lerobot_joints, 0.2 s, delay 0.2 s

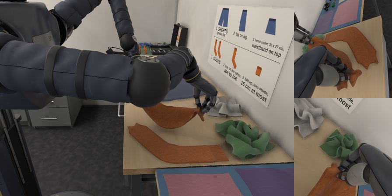R joints 85 8 -92 77 -130 74 -105, 633 44 269, 0 0 -100, 100 0 0, 0, tips 14 39 125, 19 54 126, 2 49 126, -12 46 122, -27 49 109. L joints -41 138 17 134 42 -9 62, 398 162 269, 0 0 -100, -58 82 0, 0, tips 15 -40 126, 22 -52 126, 4 -50 125, -12 -47 122, -28 -49 109. Torso joints 727. Base. Camera 379 -592 624, 6 89 -45, 100 -5 4
{"right_j1.pos": 84.7, "right_j2.pos": 8.1, "right_j3.pos": -92.3, "right_j4.pos": 76.7, "right_j5.pos": -130.4, "right_j6.pos": 73.9, "right_j7.pos": -104.5, "right_grip.pos": 0, "right_thumb_x.pos": 14.1, "right_thumb_y.pos": 39.3, "right_thumb_z.pos": 125.3, "right_index_x.pos": 19.2, "right_index_y.pos": 53.9, "right_index_z.pos": 126.3, "right_middle_x.pos": 1.6, "right_middle_y.pos": 49.3, "right_middle_z.pos": 125.8, "right_ring_x.pos": -12.5, "right_ring_y.pos": 46.4, "right_ring_z.pos": 122.0, "right_little_x.pos": -27.3, "right_little_y.pos": 48.6, "right_little_z.pos": 109.3, "left_j1.pos": -41.5, "left_j2.pos": 138.2, "left_j3.pos": 16.5, "left_j4.pos": 134.2, "left_j5.pos": 41.8, "left_j6.pos": -9.4, "left_j7.pos": 62.5, "left_grip.pos": 0, "left_thumb_x.pos": 15.4, "left_thumb_y.pos": -39.7, "left_thumb_z.pos": 125.7, "left_index_x.pos": 21.9, "left_index_y.pos": -52.1, "left_index_z.pos": 126.2, "left_middle_x.pos": 4.2, "left_middle_y.pos": -50.0, "left_middle_z.pos": 125.3, "left_ring_x.pos": -12.5, "left_ring_y.pos": -47.4, "left_ring_z.pos": 121.9, "left_little_x.pos": -28.1, "left_little_y.pos": -48.7, "left_little_z.pos": 109.3, "t1.pos": 726.8, "forward.pos": 0.0, "left.pos": 0.0, "turn_left.pos": 0.0}

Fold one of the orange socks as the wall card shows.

{"right_j1.pos": 87.4, "right_j2.pos": 16.4, "right_j3.pos": -91.1, "right_j4.pos": 86.7, "right_j5.pos": -128.0, "right_j6.pos": 76.8, "right_j7.pos": -104.7, "right_grip.pos": 0, "right_thumb_x.pos": 18.7, "right_thumb_y.pos": 73.3, "right_thumb_z.pos": 108.6, "right_index_x.pos": 19.6, "right_index_y.pos": 34.7, "right_index_z.pos": 117.7, "right_middle_x.pos": 4.5, "right_middle_y.pos": 39.7, "right_middle_z.pos": 120.8, "right_ring_x.pos": -12.5, "right_ring_y.pos": 46.4, "right_ring_z.pos": 122.1, "right_little_x.pos": -27.1, "right_little_y.pos": 49.4, "right_little_z.pos": 109.3, "left_j1.pos": -39.6, "left_j2.pos": 142.9, "left_j3.pos": 24.1, "left_j4.pos": 138.1, "left_j5.pos": 46.7, "left_j6.pos": -14.0, "left_j7.pos": 67.5, "left_grip.pos": 0, "left_thumb_x.pos": 18.8, "left_thumb_y.pos": -74.2, "left_thumb_z.pos": 109.8, "left_index_x.pos": 19.0, "left_index_y.pos": -32.7, "left_index_z.pos": 117.7, "left_middle_x.pos": 5.0, "left_middle_y.pos": -42.0, "left_middle_z.pos": 121.5, "left_ring_x.pos": -12.4, "left_ring_y.pos": -48.2, "left_ring_z.pos": 121.9, "left_little_x.pos": -27.9, "left_little_y.pos": -49.4, "left_little_z.pos": 109.3, "t1.pos": 726.8, "forward.pos": -0.2, "left.pos": 0.0, "turn_left.pos": 0.0}
